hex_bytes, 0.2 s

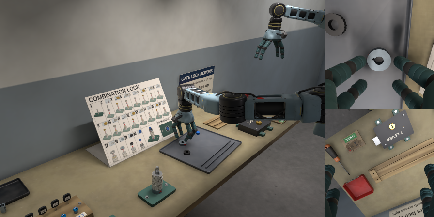R 552 281 1378, 0 100 0, -95 0 -30, 112, tips 19 -66 131, 19 66 131, -19 66 131, -19 -66 131. L 112 615 1121, 0 100 0, -76 0 65, 34, tips 19 25 131, 19 -25 131, -19 -25 131, -19 26 131. Base. Camera 660, 1 39 92, 100 -2 0

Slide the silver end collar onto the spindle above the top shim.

8008008008008008000008008008008008008008008008008008008008167F9839800800800B0A800800800800800800800800800800800800800800800
